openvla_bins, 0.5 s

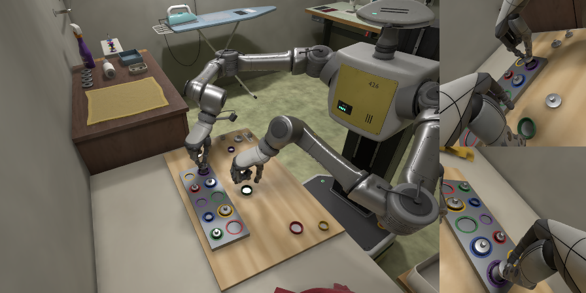R -64 55 959, 7 78 62, -67 50 -55, 0, tips 17 39 134, 17 62 135, 7 48 68, -11 47 60. L 88 109 884, 7 78 63, 100 -8 -1, 31, tips 13 -18 134, 16 -83 136, 7 -47 80, -11 -43 71. Base. Camera 713, -7 -78 -62

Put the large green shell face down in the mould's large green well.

131 141 137 129 127 129 0 127 121 130 127 133 130 128 128 128 128 128 128 130 151 147 128 127 127 59 129 124 128 129 133 128 128 128 128 128 128 128 128 128 128
